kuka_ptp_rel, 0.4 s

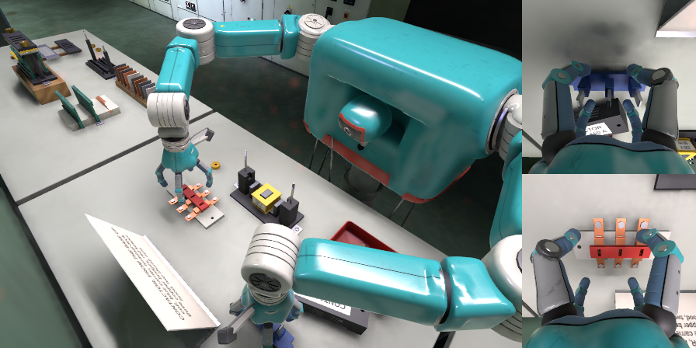R joints 81 49 -76 89 91 -85 3, 506 -206 66, -1 -1 -100, 61 80 -1, 97, tips 0 -56 123, 55 0 124, 0 55 124, -55 0 124. L joints 80 37 -75 76 -93 84 17, 537 157 37, 0 1 -100, 80 -60 0, 68, tips 0 40 123, 41 0 124, 0 -41 123, -41 0 123. Torso joints 456. Base. Camera 670 288 588, -45 -55 -70, -79 61 3

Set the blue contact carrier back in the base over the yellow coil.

R: PTP_REL {A1 0.00, A2 -0.02, A3 -0.01, A4 -0.05, A5 0.00, A6 0.00, A7 -0.03}
R: GRIP(104.9)
L: PTP_REL {A1 -1.42, A2 -0.93, A3 -0.80, A4 -0.95, A5 -1.08, A6 -1.61, A7 -0.52}
L: GRIP(53.1)
L: SET_thumb({thumb_x 0.0, thumb_y -6.2, thumb_z 0.1})
L: SET_index({index_x -6.8, index_y 0.0, index_z 0.1})
L: SET_middle({middle_x 0.0, middle_y 5.7, middle_z 0.1})
L: SET_ring({ring_x 5.7, ring_y 0.0, ring_z 0.1})
